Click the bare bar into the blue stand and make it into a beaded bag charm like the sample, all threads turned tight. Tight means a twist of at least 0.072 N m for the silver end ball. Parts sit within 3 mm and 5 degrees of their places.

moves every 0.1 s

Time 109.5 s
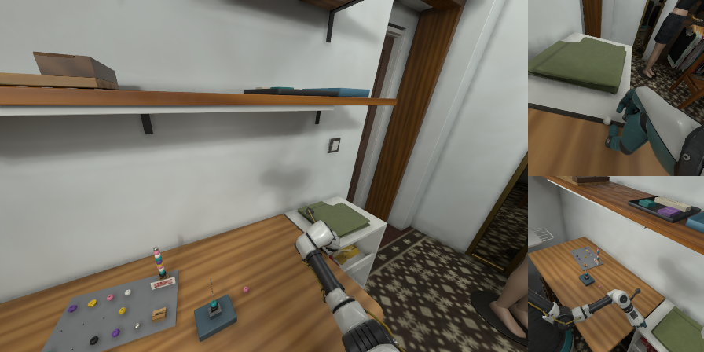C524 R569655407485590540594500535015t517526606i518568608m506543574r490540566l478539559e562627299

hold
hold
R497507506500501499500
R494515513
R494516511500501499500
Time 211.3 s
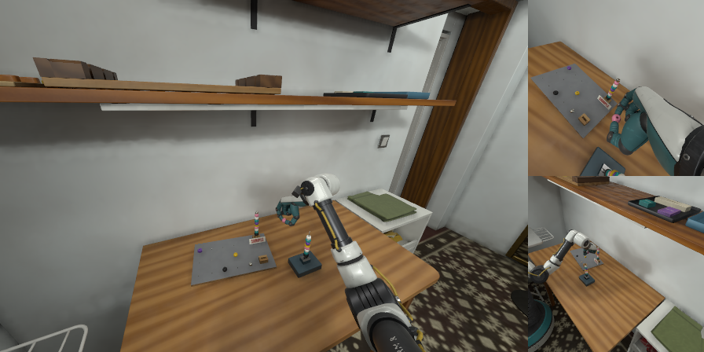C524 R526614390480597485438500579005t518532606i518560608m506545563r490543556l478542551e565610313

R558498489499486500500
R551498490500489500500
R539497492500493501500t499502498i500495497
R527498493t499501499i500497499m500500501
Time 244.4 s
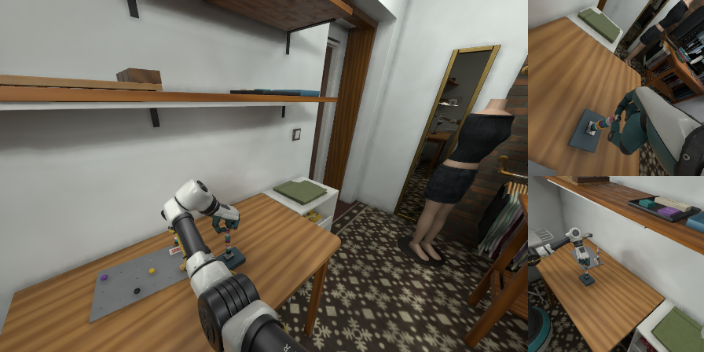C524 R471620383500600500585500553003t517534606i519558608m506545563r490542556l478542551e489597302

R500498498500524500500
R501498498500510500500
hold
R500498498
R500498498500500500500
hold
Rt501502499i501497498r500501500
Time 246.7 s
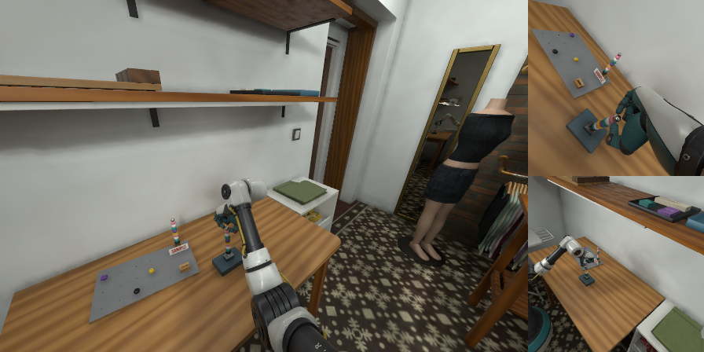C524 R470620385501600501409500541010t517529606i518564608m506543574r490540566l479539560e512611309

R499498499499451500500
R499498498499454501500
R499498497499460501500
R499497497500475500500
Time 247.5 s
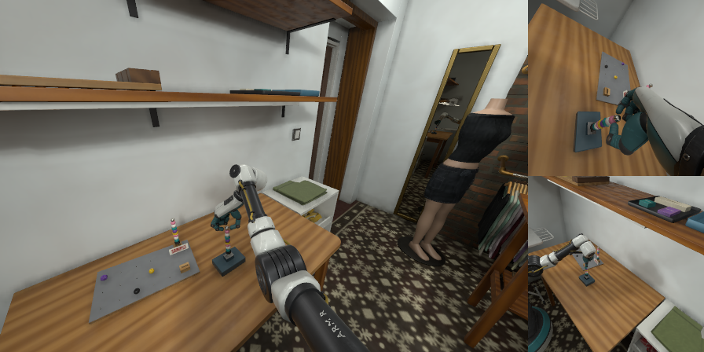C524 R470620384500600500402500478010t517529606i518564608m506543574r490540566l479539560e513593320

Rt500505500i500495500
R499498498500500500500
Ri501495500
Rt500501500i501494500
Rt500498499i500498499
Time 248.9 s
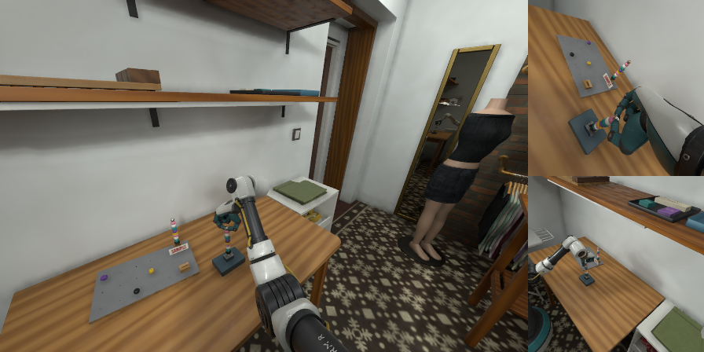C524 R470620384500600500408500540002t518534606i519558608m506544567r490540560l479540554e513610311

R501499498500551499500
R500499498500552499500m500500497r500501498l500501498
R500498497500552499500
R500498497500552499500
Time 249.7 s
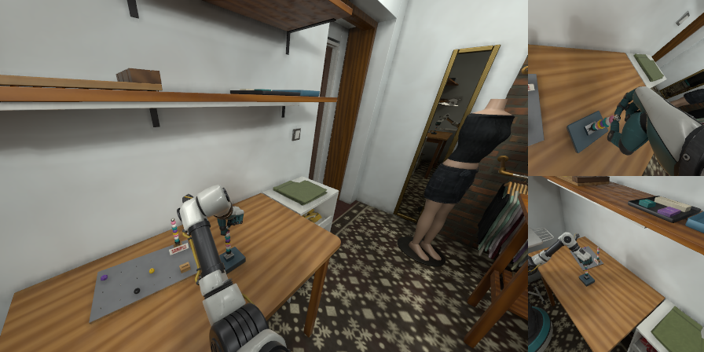C524 R471620384499600500530501595003t518534606i519558608m506545563r490542556l478542551e493610297

R499498498500551499500
R499498497500546499500
R499498498500540499500
R499498498500534500500
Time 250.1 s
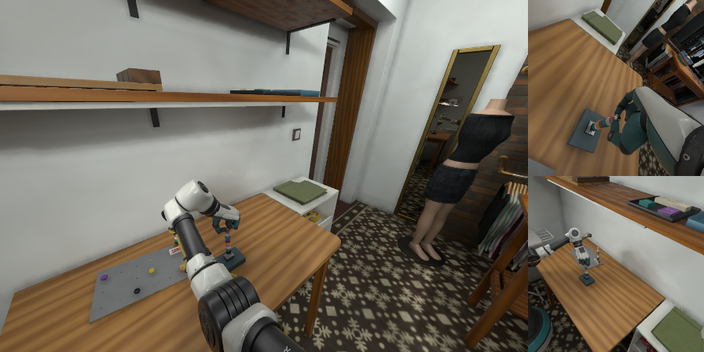C524 R471620383500600500583500556003t518534606i519558608m506546563r490542556l478542551e488596303

R500498498500521500500
R500498498
hold
hold
Rt501503499i501495498r500501499
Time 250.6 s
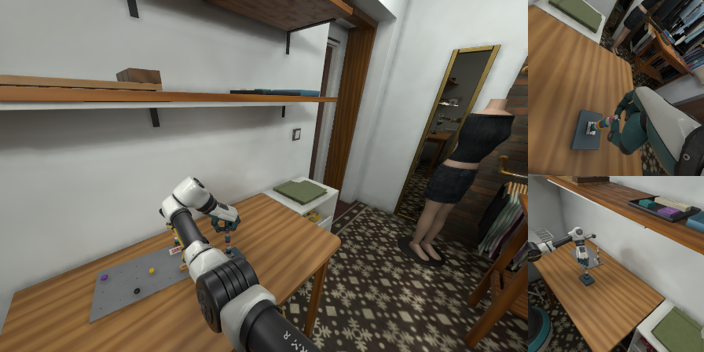C524 R471620383500600500592500540003t518534606i519558608m506546563r490542556l478542551e488588305

R500499499500496500500t500501499i500498499r500501500
R500499499500484500500t500499500i500501500r500499500
R500499499500471500500t500497500i500503500r500499500
R501499499500463500500t500495501i500504499
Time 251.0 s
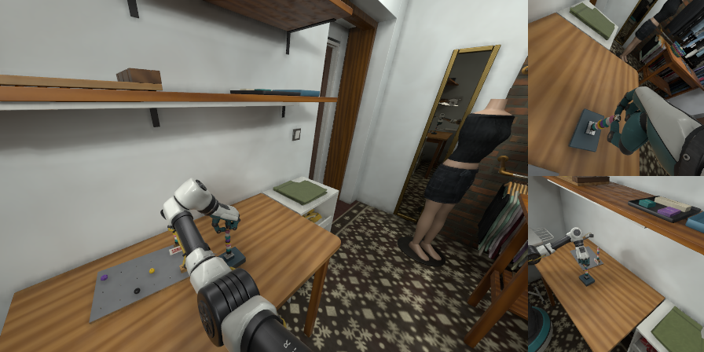C524 R471620383500600500581500558005t518532606i519560609m506546563r490542556l478542551e489596302

R501498499500457500500
R500498499500452500500t500499500i499503500m500499502r500500502l500499501
R500498499501449500500m500498506r500501504l501498503
R500498500501448500500m500498507r500499505l501498506
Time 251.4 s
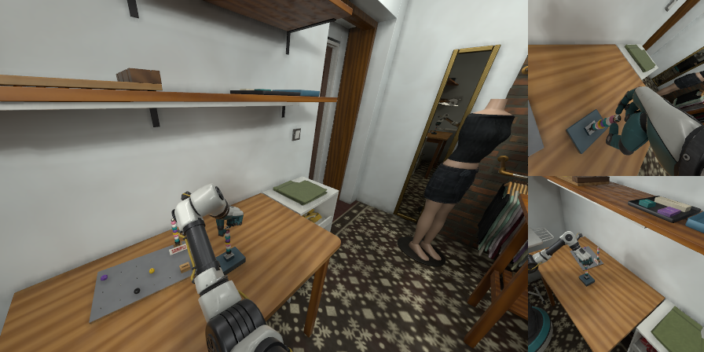C524 R471620384500600499528501596010t518529606i518564608m506544565r490542558l478541552e493611297

R500498500500449500500m500499507l500499504
R499498500500449500500m500500506r500497504
R499499500500449500500l500500502
R499498499500448500500r500499503
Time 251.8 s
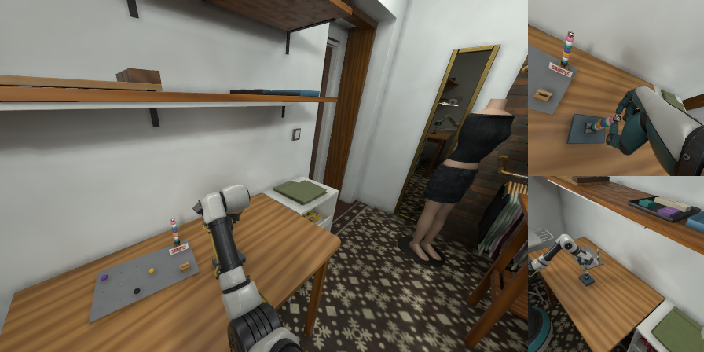C524 R471620384501600500457501590009t518530606i518564608m506543573r490539563l478540557e503615301

R499498499500449501500
R499498499500449501500m500500501r500501501l500500501
R499498499499448500500r500501501
R498497499499450500500r500501501l501500501
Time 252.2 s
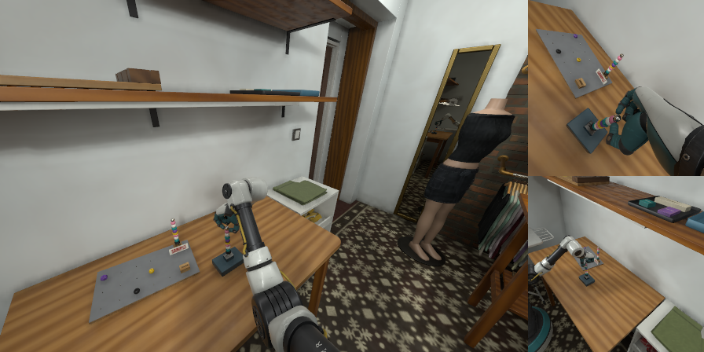C524 R470620384501600501407501538009t518530606i518564608m506543574r490540565l478540558e513609311

R498497498499453501500
R499498498499458501500
R500498498500471501500l500499501
R500497498500486500500
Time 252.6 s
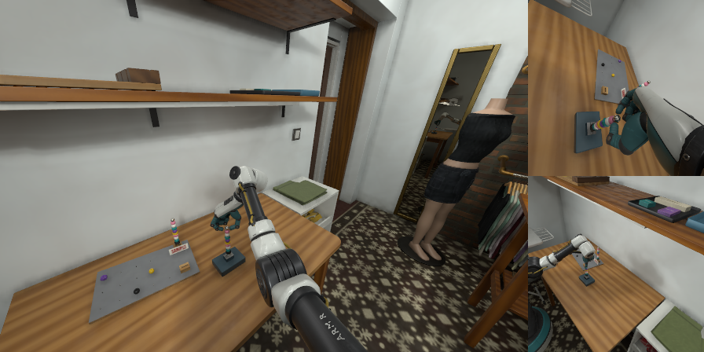C524 R470620384500600500401500484009t518530606i518564608m506543574r490540566l479540559e513594319

hold
R500498498500500500500
hold
hold
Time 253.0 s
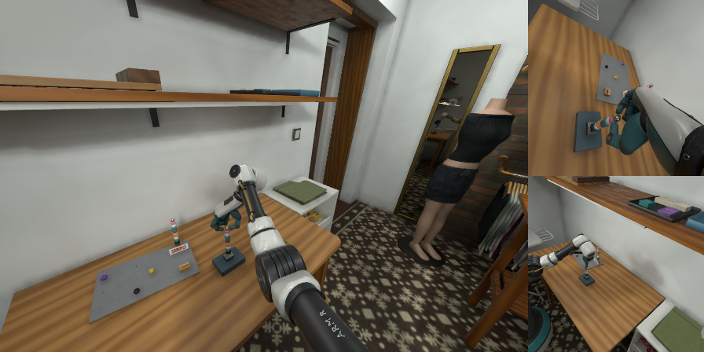C524 R470620384500600500403500478009t518530606i518564608m506543574r490540566l479539560e513593320

Rt500505500i500495500
hold
Ri501494500
Rt500497500i501494500
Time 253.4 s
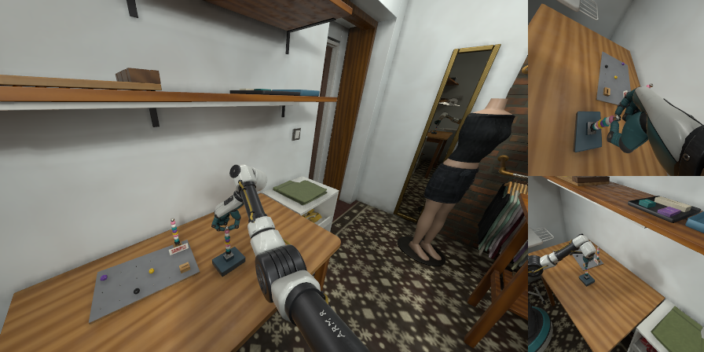C524 R470620384500600500402500478003t517533607i518560609m506543574r490540566l479539560e513593320

Rt500499499i500498498
Rt500502498i500497497m500500498r500500498l500501498
R500498498t501506498i501496497m500500497r500500497l501500497
Rt501505498i501496498m500500497l501501497
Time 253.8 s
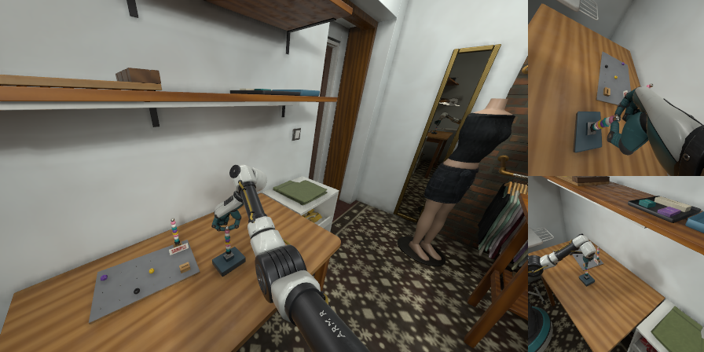C524 R470620384500600500402500478003t518533606i518559608m506543572r490540564l479539558e513593320

R500497498500505500500t501505498i501495498m500500497r500500497l501501497
R500498498500519500500i501494498m500500497r500500497
R501498498500532500500m500500497l500500498
R501498498500542500500m500500497r500500497l500500498
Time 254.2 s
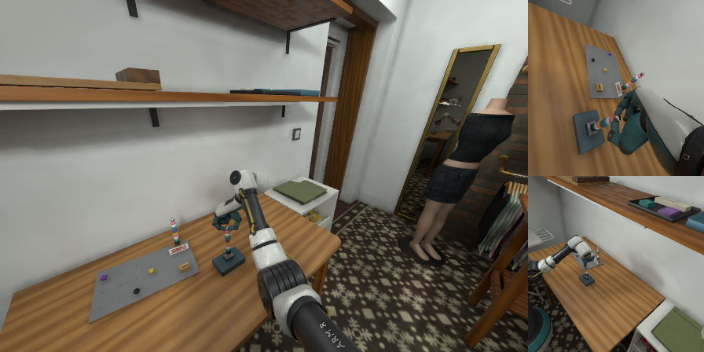C524 R470620384500600500400500509002t518534606i519558608m507543569r490540560l479540555e515601316

R501498498500547500500
R500498498500551500500m500500497r500501497l500501498
R500498498500552499500
R500498498500551499500m500500497l500501498
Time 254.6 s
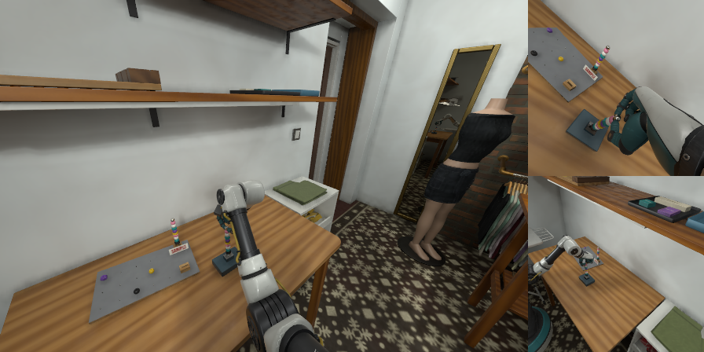C524 R471620384500600499425500566002t518534606i519558608m507544566r490541558l478541553e510614306

R500498498500551499500m500501498r500501499
R500498497501552499500
R500498497500552499500
R500498497500552499500m500501499r499501499
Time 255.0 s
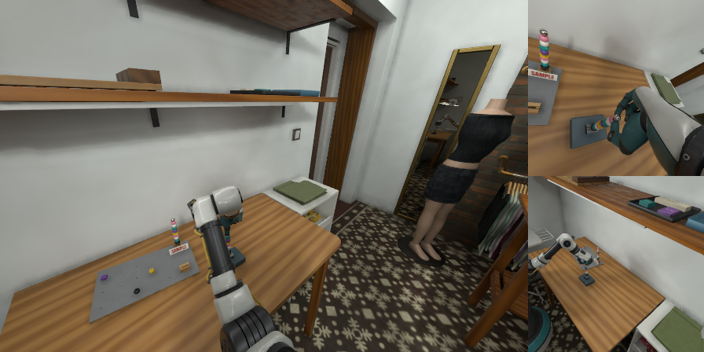C524 R471620384499600499498501600003t518534606i519558608m507544564r490542557l478541551e498615298

R499498497500552498500
R499498497500552498500
R499498498500552499500
R499497498500547499500
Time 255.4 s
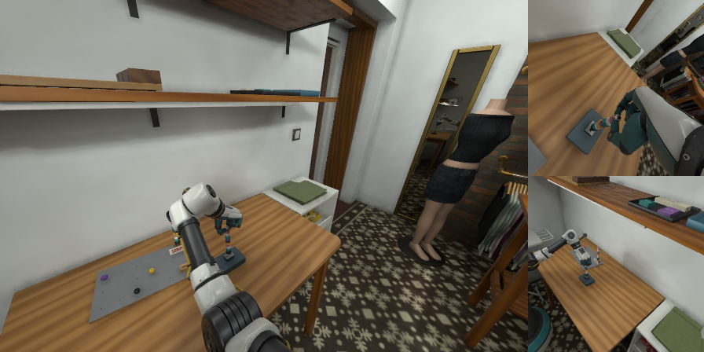C524 R471620384500600500566500575003t518534606i519558608m506545563r490542556l478542551e491605299

R499497498500541499500
R499498498500537500500
R500497498500526500500
R500497498
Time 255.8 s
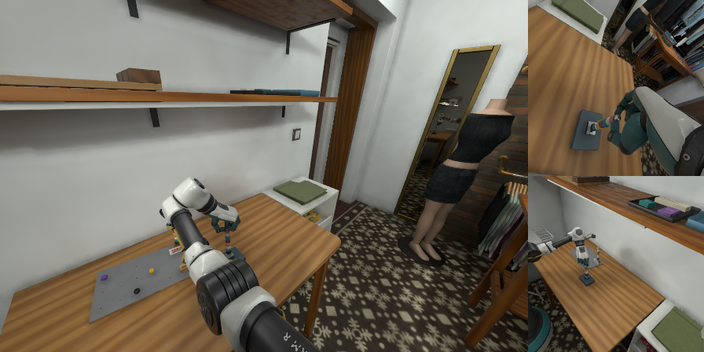C524 R471620383500600500592500540003t518534606i519558608m506545563r490542556l478542551e488589305

hold
hold
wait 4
Rt501503499i501496498
R500497498500496500500t500501500i500499500
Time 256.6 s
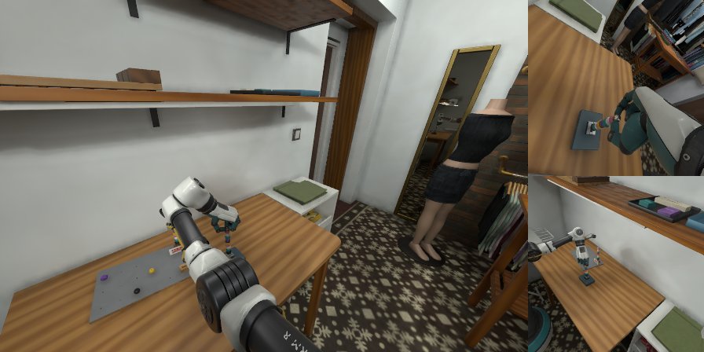C524 R471620383500600500592500540003t518533606i519558609m506545563r490542556l478542551e488588305

R500497499500484500500t500498500i500501500
R500498499500471500500t500496501i499504500
R501499499500463500500t500495500i500504499
R501499499500457500500
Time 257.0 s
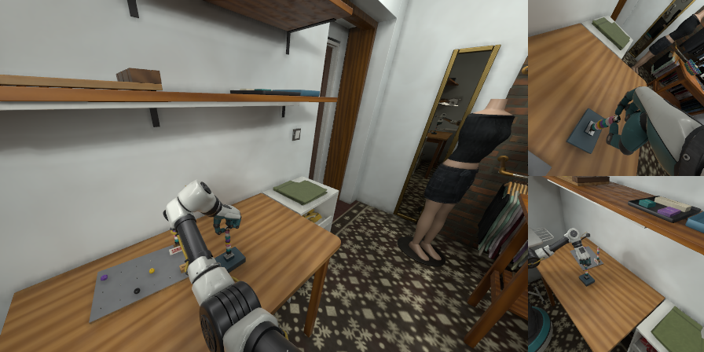C524 R471620384500600499567501574010t517529607i518563608m506545563r490542556l478542551e489600301

R500499499500452500500t500500499i500503499m500499505r500498503l500499503
R500499499501449500500i499502500m500499506r500498506
R500498500501449500500i499501500m500500506r500500505l501498506
R500498500500449500500m500500506r500500503
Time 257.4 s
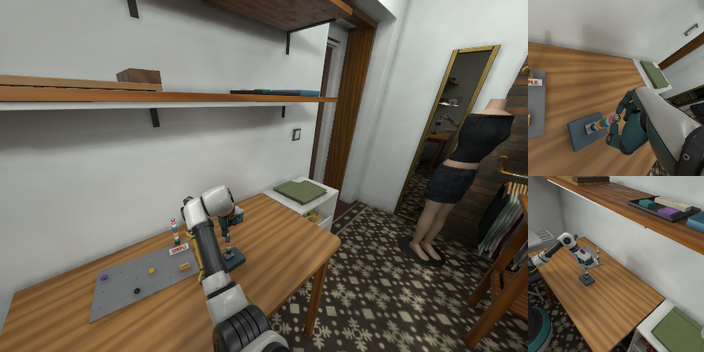C524 R471620384500600500501500600010t518530606i518565608m506544569r490541562l478540556e495613297

R499498500500449500500m500499505r500500502l500500503
R499498500500448500500m500499504r500500502l500500502
R499498499500448500500r500500502
R499498499500449501500r500500502
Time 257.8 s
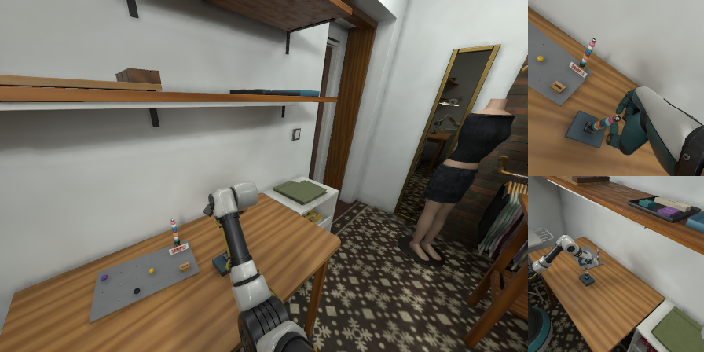C524 R471620384501600500434500575009t518530606i518565608m507543574r490541564l478539559e506615303

R499498499500448501500r500500502l501500501
R499498499499448500500
R499498499499450500500r500500501
R499498498499454501500
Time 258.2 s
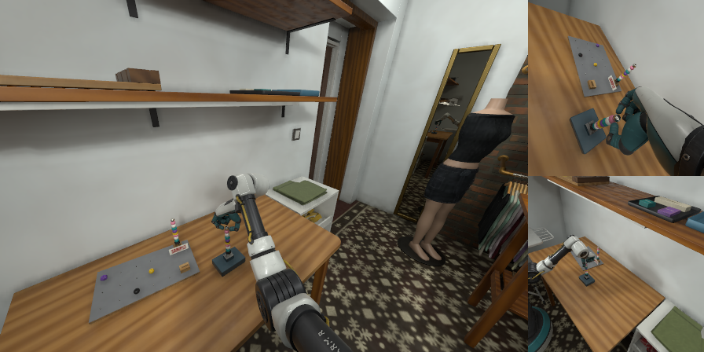C524 R470620385501600500401501513009t518530606i518565608m507543574r490541566l479539559e514606314

R499498498499457501500
R499497498500470501500
hold
R500498497500497500500
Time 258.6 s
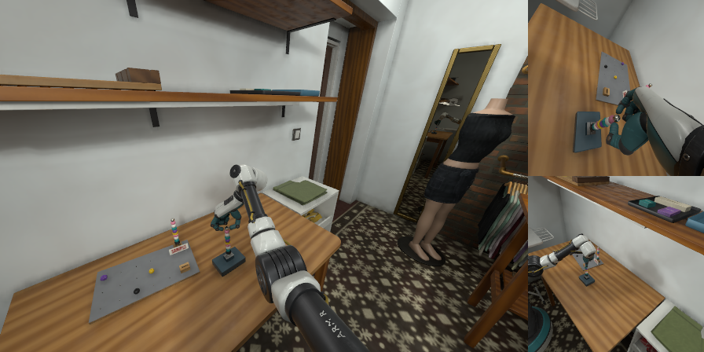C524 R470620384500600500402500478009t518530606i518565608m507543574r490541566l479539559e513593320

hold
hold
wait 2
R499499499
hold
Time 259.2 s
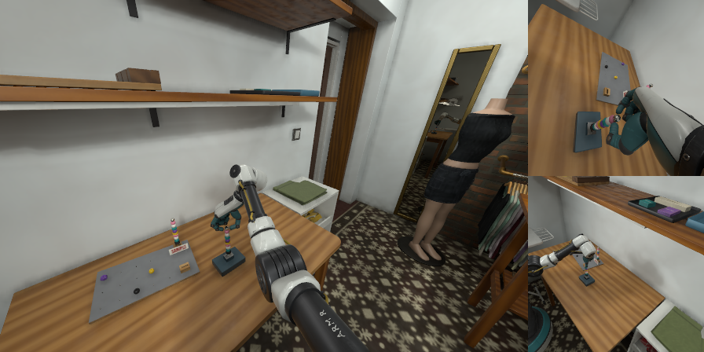C524 R470620384500600500402500478009t518530606i518565608m507543574r490540566l479539559e513593320

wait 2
Rt500505501i501495500
hold
Rt500504500i501495500
Rt500497500i500495500
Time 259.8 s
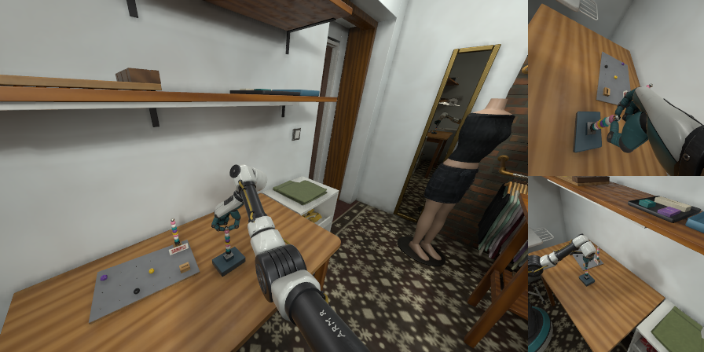C524 R470620384500600500402500478004t517533607i518560608m507543574r490541566l479539559e513592320

Rt500498499i500499499
Rt500501498i500497498m500500499r500500499l500500499
Rt501505498i501496497m500500497r500500497l500500497
Rt501505498
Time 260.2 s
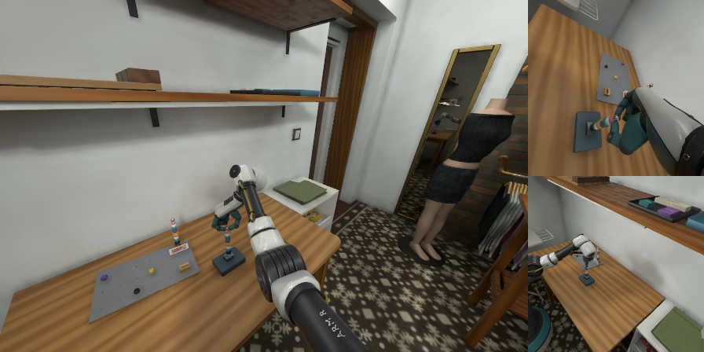C524 R470620384500600500402500478003t518533606i518558607m507543572r490540564l479539558e513593320

R500498498500505500500t501505498i501494498m500500497r500500497
R500498498500519500500t500505498m500500497r500500497l501501498
R501498498500531500500m500500497l501501498
R501498498500539500500m500500497r500500497l501501498
